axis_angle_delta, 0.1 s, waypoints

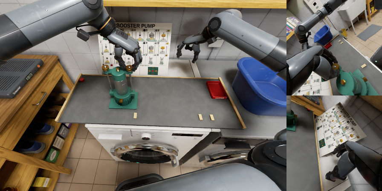R 624 -356 165, 0 -1 -100, 81 58 -1, 67, tips 16 5 124, 27 88 125, 6 89 125, -13 41 67. L 516 -44 239, 0 0 -100, 27 96 0, 18, tips 17 -28 123, 25 -64 125, 6 -61 125, -14 -43 57. Base. Head -12 52. Camera 124 -16 546, 61 -13 -78, -21 -98 0

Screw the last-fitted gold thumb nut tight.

right position: 0.0 0.0 0.0; rotation: -0.82 -0.15 -0.55 0.2; gripper: 6.8; thumb: 0.0 -0.1 0.0; index: 0.0 0.0 0.0; middle: 0.0 0.0 0.0; ring: 0.0 0.0 0.0
left position: 0.0 0.2 0.0; rotation: 0.01 0.01 -1.00 33.9; gripper: 0.4; thumb: 0.1 -1.7 -0.5; index: -0.1 1.1 -0.3; middle: 0.0 1.0 -0.4; ring: 0.0 0.0 0.0
base: 0.0 0.0 0.1
head: -0.7 -0.3
